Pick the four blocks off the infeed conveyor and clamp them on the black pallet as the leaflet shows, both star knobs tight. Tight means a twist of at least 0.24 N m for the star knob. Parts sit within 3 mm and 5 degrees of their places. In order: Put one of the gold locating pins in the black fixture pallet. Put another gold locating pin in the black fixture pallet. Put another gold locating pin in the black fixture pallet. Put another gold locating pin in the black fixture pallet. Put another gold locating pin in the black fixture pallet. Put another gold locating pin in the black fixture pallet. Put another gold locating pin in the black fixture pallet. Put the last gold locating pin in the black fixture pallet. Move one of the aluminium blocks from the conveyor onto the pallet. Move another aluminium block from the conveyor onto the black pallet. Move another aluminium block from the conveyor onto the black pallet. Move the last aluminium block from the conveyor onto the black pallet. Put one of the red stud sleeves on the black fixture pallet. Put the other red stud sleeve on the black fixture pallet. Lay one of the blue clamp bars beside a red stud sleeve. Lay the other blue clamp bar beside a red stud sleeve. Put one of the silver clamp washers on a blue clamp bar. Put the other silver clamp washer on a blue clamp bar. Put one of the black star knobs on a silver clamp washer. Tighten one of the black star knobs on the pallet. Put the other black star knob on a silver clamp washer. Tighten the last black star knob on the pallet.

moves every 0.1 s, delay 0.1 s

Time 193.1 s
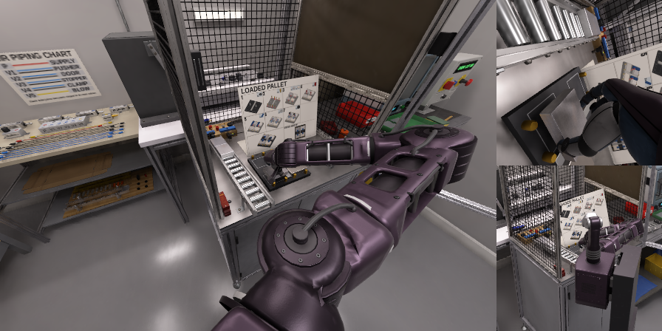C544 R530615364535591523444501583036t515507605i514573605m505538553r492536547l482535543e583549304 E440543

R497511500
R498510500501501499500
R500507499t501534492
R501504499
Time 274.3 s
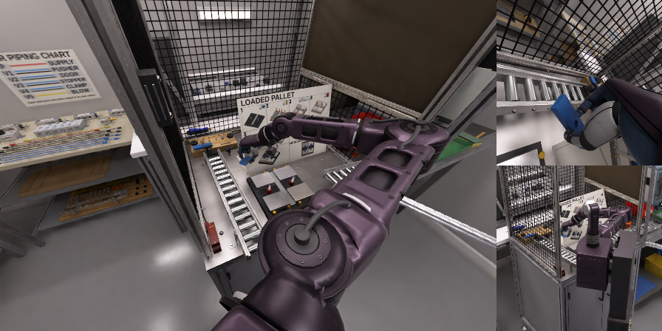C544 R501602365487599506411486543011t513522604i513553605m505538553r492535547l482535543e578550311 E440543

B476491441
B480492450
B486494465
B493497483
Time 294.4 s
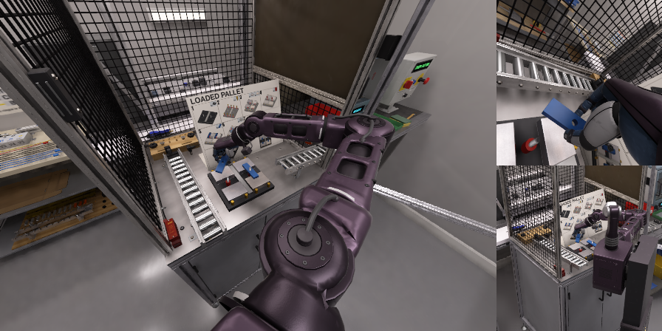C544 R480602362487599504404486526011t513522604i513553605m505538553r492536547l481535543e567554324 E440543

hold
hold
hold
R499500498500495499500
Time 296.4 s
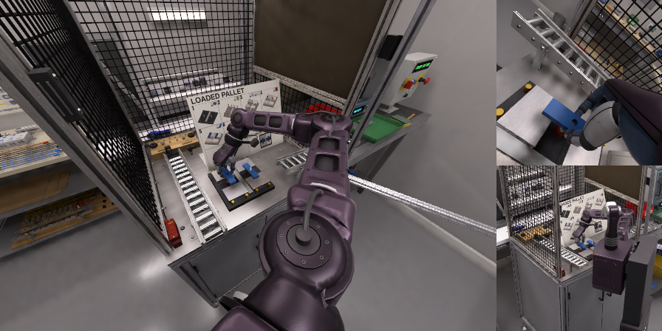C544 R483612356508600494414504450011t513522604i513553605m505538553r492536547l481535543e551558334 E440543

hold
hold
R500499499499501500500
R500500498t501515496i502488497
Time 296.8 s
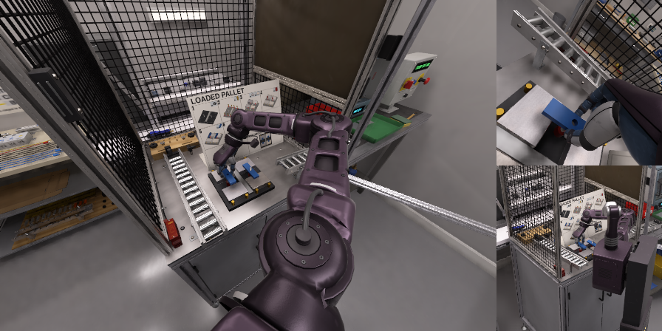C544 R484612356508599494413504450011t513522604i513553605m505538553r492536547l481535543e551558334 E440543

R500501498
hold
R499500499i502486495
hold
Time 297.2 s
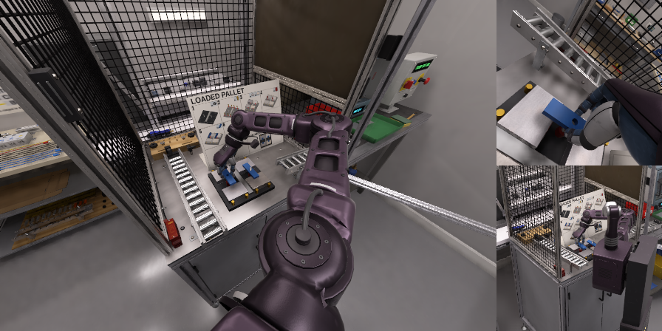C544 R484613356508599493413504450011t513523604i513554606m505538553r492536547l481535543e551558334 E440543

hold
hold
R500499500
hold
R500500499
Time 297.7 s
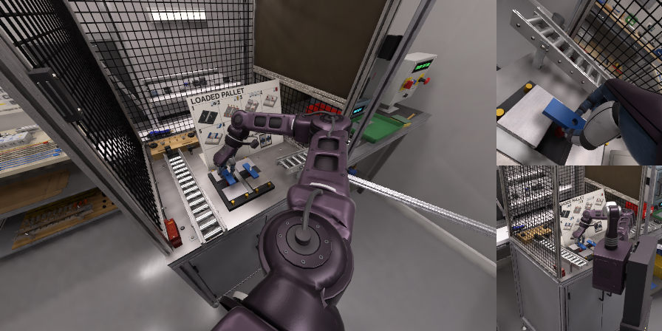C544 R484613356508599493413504450010t513523604i513554605m505538553r492536547l481535543e551558334 E440543

R500501499
R500501499
R500502499
R499503499
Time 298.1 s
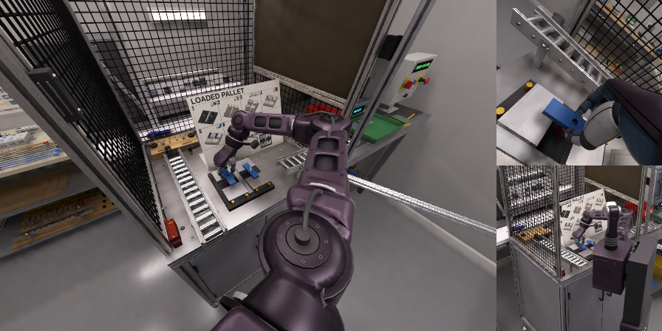C544 R484614356508599493413504450010t513523604i513554605m505538553r492536547l481535543e551558334 E440543

R499503499
R499503499
R500504499
R500504499
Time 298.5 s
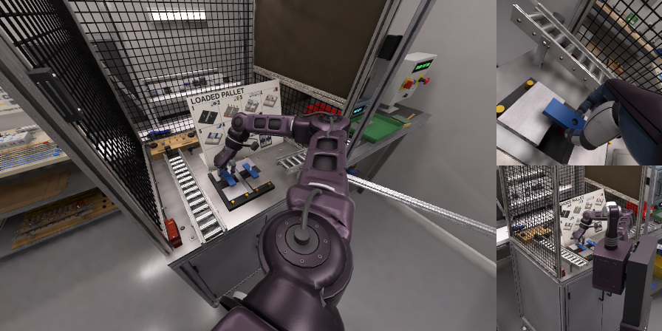C544 R484615356508599493413504450010t513523604i513554605m505538553r492536547l481535543e551558335 E440543

R500504499
R500504499
R499504499
R499504499
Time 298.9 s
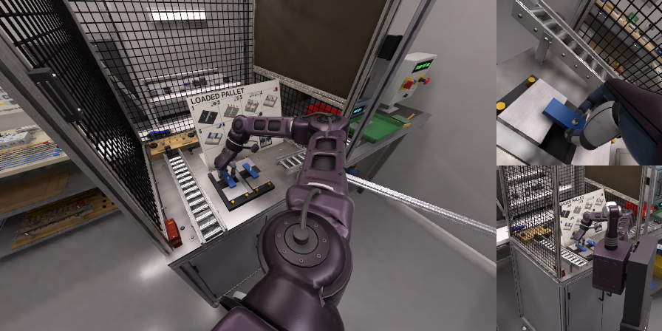C544 R484618356508599493413504450010t513523604i513554605m505538553r492536547l481535543e550558335 E440543

R500504499
hold
hold
hold
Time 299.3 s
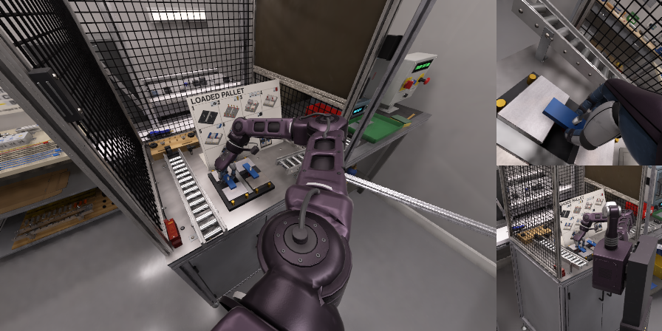C544 R484619356508599493413504450010t513523604i513554605m505538553r492536547l481535543e550559335 E440543

R499500499t501507498i501493498
Rt499500500i500499500
Rt500498500i500502500
Rt500496500i500504500
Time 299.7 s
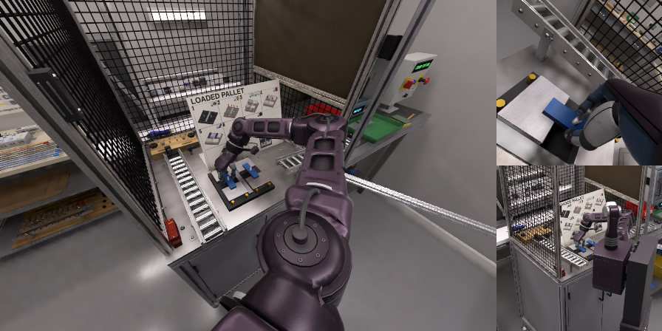C544 R484620356508599493413504450012t513522604i513554605m505538553r492536547l481535543e550559335 E440543

Rt500496500i500505500
hold
Rt500499500i500503500m500499504r500500501l500499503
Rm500500505r500498505
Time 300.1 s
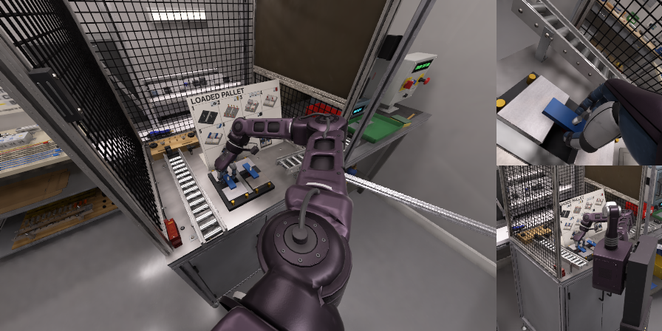C544 R484620356508599493413504450018t512518604i512560605m505538553r492536547l481535543e550559335 E440543

R500499499m500500505r500499504l501498505
Rm500500505l500499502
R500498499m500500504r500499503l500500501
Rm500500502l500500501
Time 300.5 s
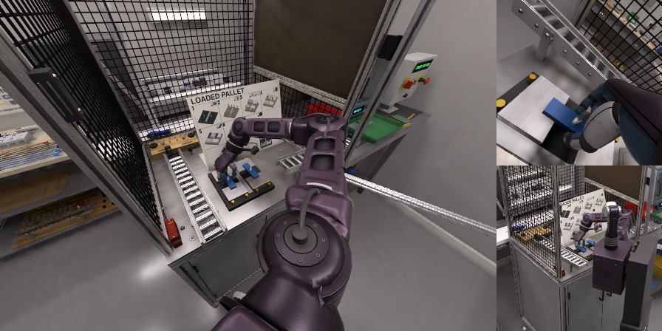C544 R484619356508599493413504450019t512517604i513561605m505537559r492535551l482533547e550559335 E440543

R499492499m500500502r500499503
R498481499500501500500
R498475500501505501500l500500501
R498475503501511503500l500500501
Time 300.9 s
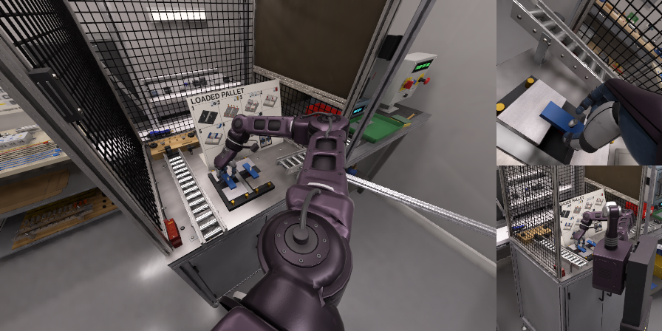C544 R483615356508599493413504451019t512517604i513561605m505537562r492533555l482533548e551558335 E440543

R498480506501515504500l501500501
R498489507501516504500l501500501
R497493507502516504500
R498495507502516504500l500500501
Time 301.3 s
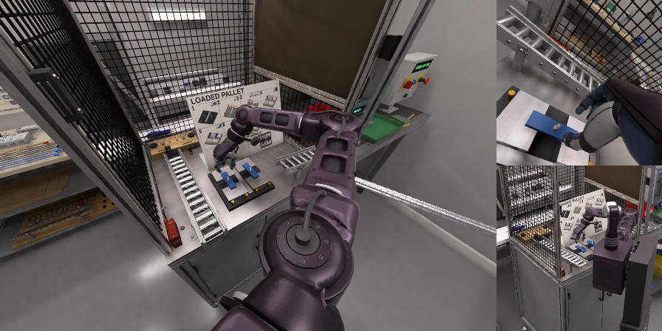C544 R482607359501600495404499472019t512517604i513561605m505537562r492533555l482533549e557556331 E440543

R498495507501516504500
R498495506501516504500
R497494506502516504500e510501494
R497494507502516504500e509501495
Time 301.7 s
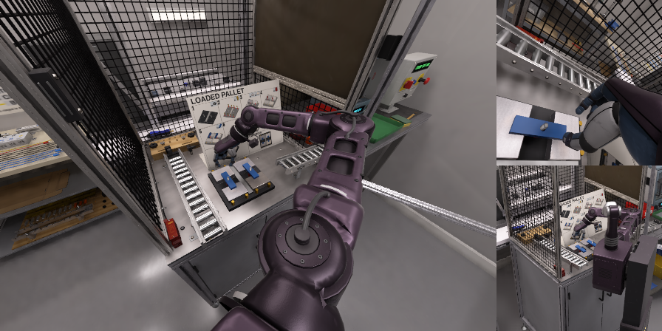C544 R482605362495600497400495493019t512517604i513561605m505537562r492533555l482533550e560555329 E440543

R497495507502516504500e508500495
R498495506502515504500
R498496505501513503500
R498496504501510502500
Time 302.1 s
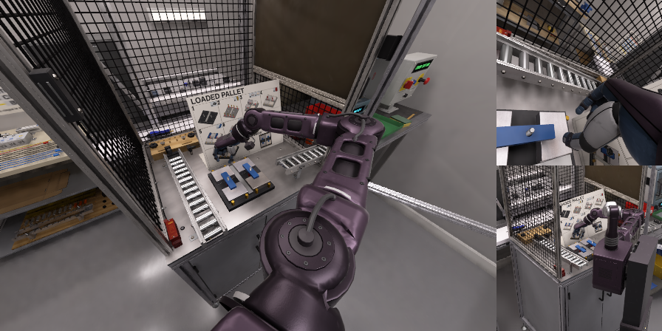C544 R481603366489599502402489517019t512517604i513561605m505537562r492533555l482533550e563555327 E440543

R498498502501506502500
hold
hold
hold
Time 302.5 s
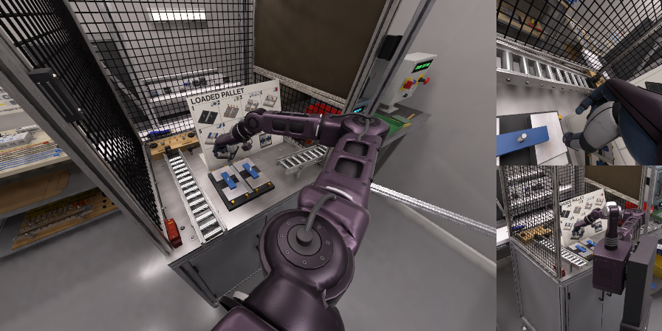C544 R480602367486599504405486527019t512517604i513561605m505537562r492533555l482533550e564555326 E440543

B504501501
B515505504
B530509509
B542513513
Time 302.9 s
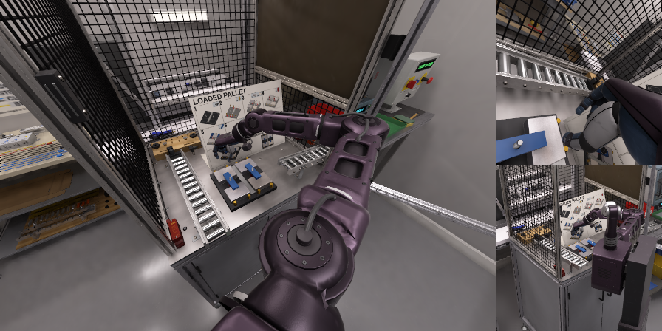C544 R479602367486599504405485526019t512517604i513561605m505537562r492533555l482533550e564555326 E440543

B549515515
B549515514
B543513512
B530509509
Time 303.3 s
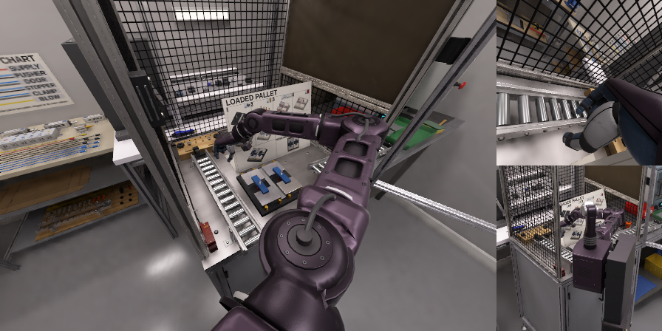C544 R481602367487599504405486526019t512517604i513561605m505537562r492533555l482533550e566555325 E440543

B515504505
hold
R504498498
hold
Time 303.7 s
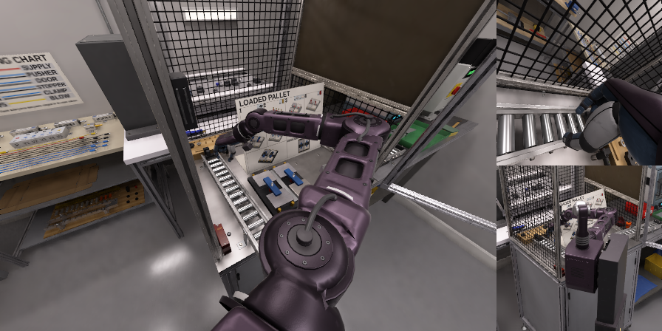C544 R481602367486599504405485526019t512517604i513561605m505537562r492533555l482533550e564555326 E440543

hold
hold
hold
hold
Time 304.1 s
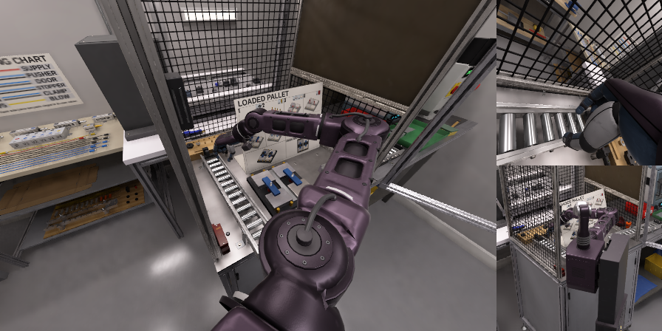C544 R480602367486599504405486526019t512517604i513561605m505537562r492533555l482533550e565555326 E440543

R494499506500505500500
R488499513500510500500
R482500519500513500500
R479500523500516500500
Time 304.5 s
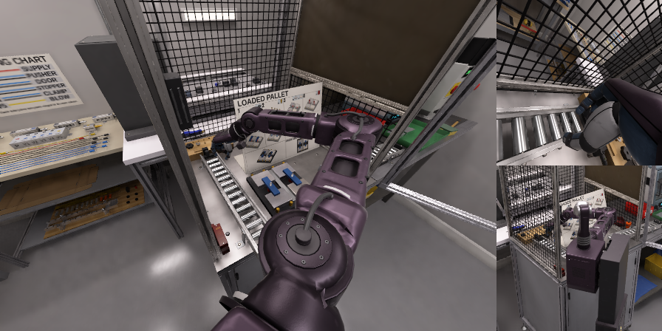C544 R477602371487599505408486536019t512517604i513561605m505537562r492533555l482533550e562555328 E440543

R478500525500518500500
R478500526501518500500
R478500528501518499500
R478500531501518500500
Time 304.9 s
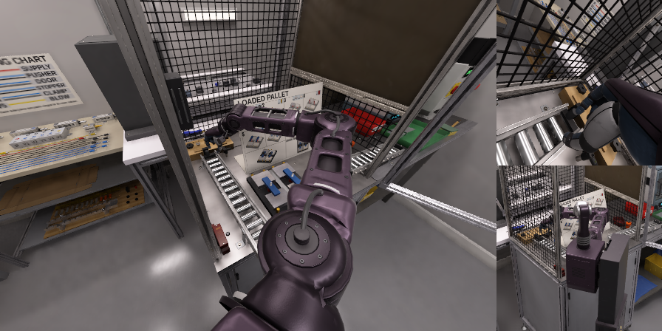C544 R467602385489599508422486561019t512517604i513561605m505537562r492533555l482533550e549557336 E440543

R477500534501518500500
R477501536501518499500
R480502541502518497500
R486504544503516495500
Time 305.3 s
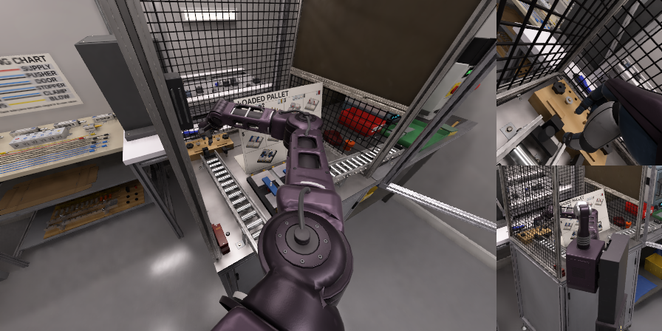C544 R459603399492599510438487577019t512517604i513561605m505537562r492533555l482533550e537560340 E440543

R499508541505512491500e459501505
R511512536507508486500
R519512530507504484500
R521513524506501484500
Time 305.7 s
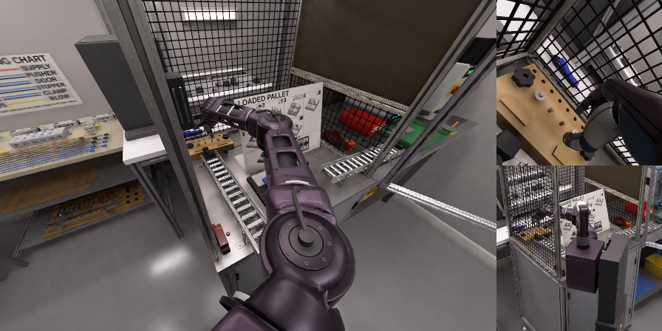C544 R463608418513598517449492585019t512517604i513561605m505537562r492533555l482533550e517561343 E440543

R518510517505500487500
R513507511504500491500
R507503505
R503500501501500498500
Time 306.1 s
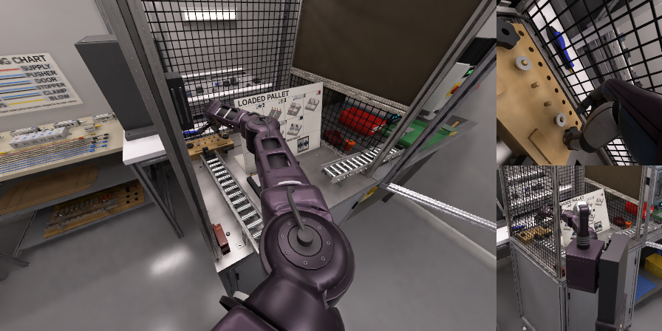C544 R469611424526594522448495585019t512517604i513561605m505537562r492533555l482533550e512563342 E440543

hold
hold
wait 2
R501499498
hold
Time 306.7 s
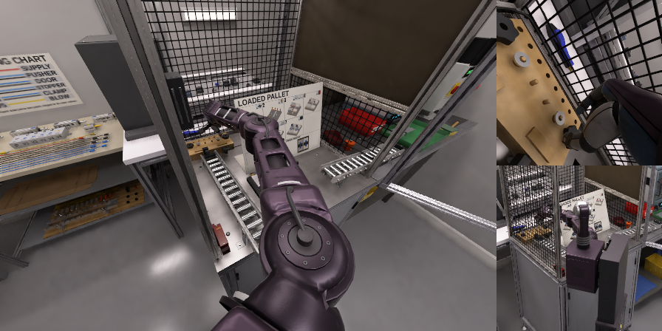C544 R469611424527594522448495585019t512517604i513561605m505537562r492533555l482533550e511563342 E440543

R501499498
hold
hold
R497504500
R494509502
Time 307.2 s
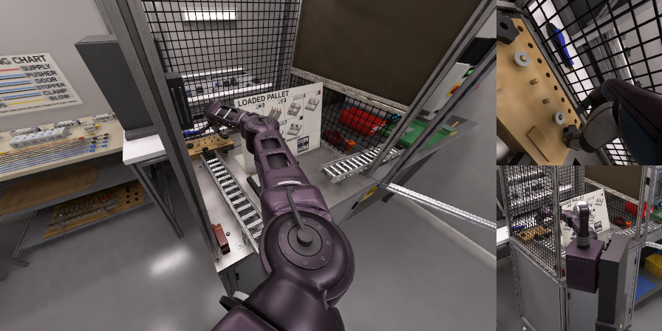C544 R469612424527594522448495585019t512517604i513561605m505537562r492533555l482533550e512563342 E440543

R494511501
R496510500
R499509499
R500508498
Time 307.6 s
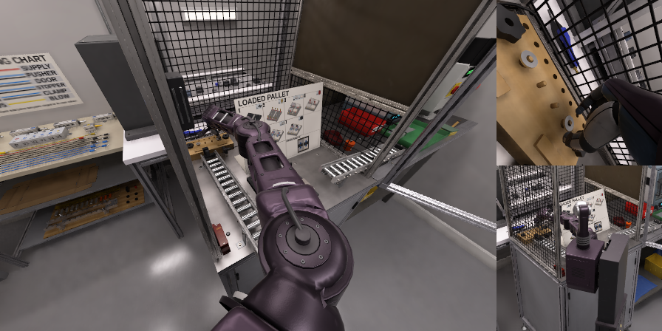C544 R467617425527594522448495585019t512517604i513561605m505537562r492533555l482533550e506566342 E440543

R500504498
hold
hold
Rt500505500i500495500
hold
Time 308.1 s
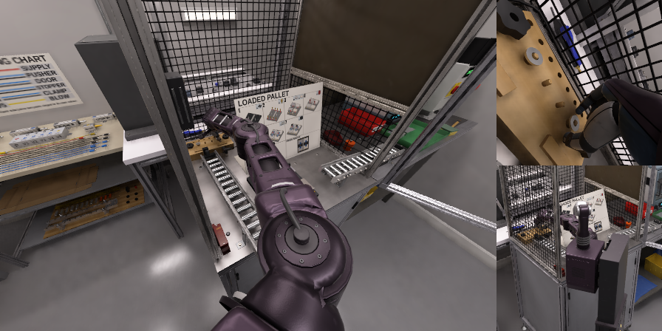C544 R467619425527594522448495585019t512517604i513561605m505537562r492533555l482533550e505567341 E440543

Ri500495500
Rt500504500i500494500
Ri500495500
Rt500503500i500494500
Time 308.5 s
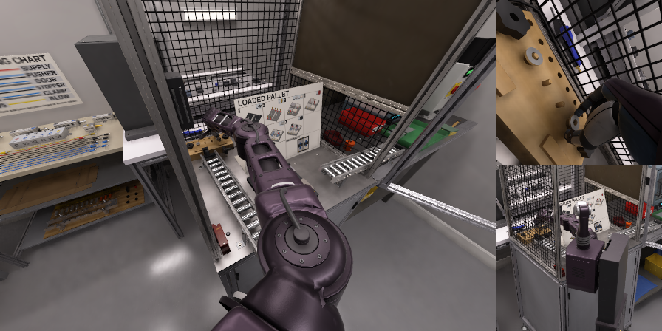C544 R467619425527594522448495585011t512523604i513555606m506537562r492533555l482533550e505567341 E440543

Rt500502500i500497499
Rt501505499i501494498m500500498r500501498l500500498
Rt501506498m500500497r500500497
Rt501508498i501493498
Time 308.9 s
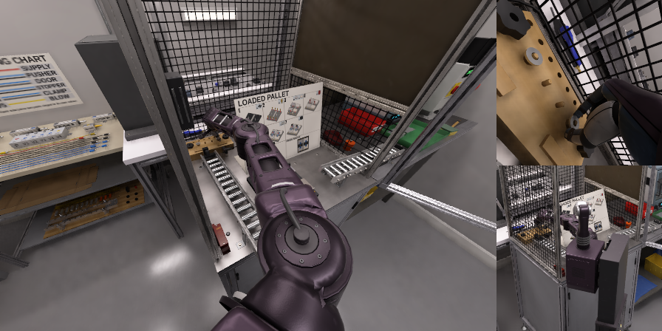C544 R467618425527594522448495585009t513523605i513552605m506537562r492534555l482533549e505567341 E440543

Rm500500497r500500498l501500498
Rt500507499r500501498
Rt500506499m500500497l500500498
R500497498
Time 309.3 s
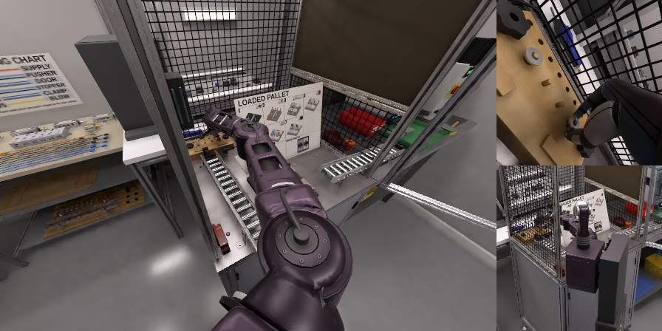C544 R467618425527594522448495585008t513524604i513552605m506537558r492534551l482533547e505567341 E440543

R500486497
R498475494500500502500t500507498r500501499l500501499
R491473485498500508500
R484477476495500514500
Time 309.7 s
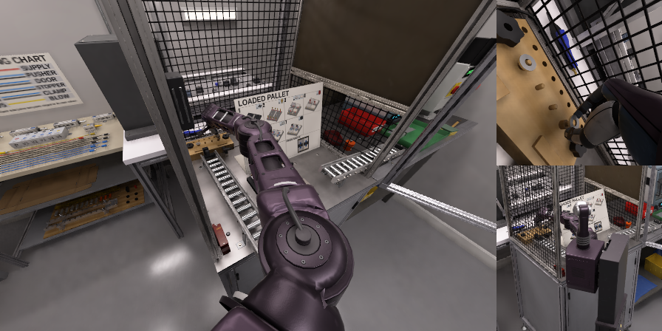C544 R466613424526594522448494585008t513524605i513552605m506537556r492535550l482533546e508564342 E440543

R482481470494499517500
R484484465494497517500
R494487458494493514500
R506490452495487511500
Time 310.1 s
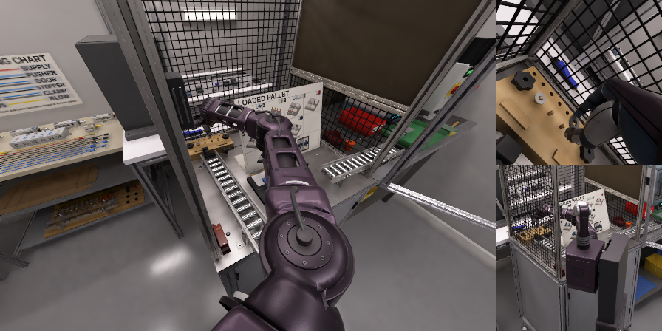C544 R458605413503599516448488585008t513524604i513552605m506537556r492535550l482534545e521562342 E440543

R516493452497483506500
R522497455498482502500
R524499459499481500500
R523499462499480500500
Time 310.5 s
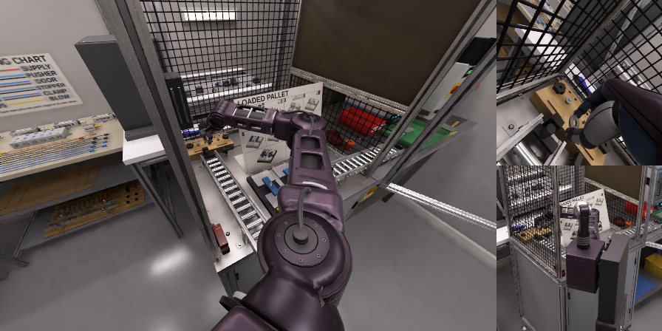C544 R462602393490599511432485572008t513524604i513552605m506537556r492535550l482534545e541559339 E440543

R523500465499480500500
R523500468499481500500
R525500471499481500500e529495484
R529501473500480499500e528497483
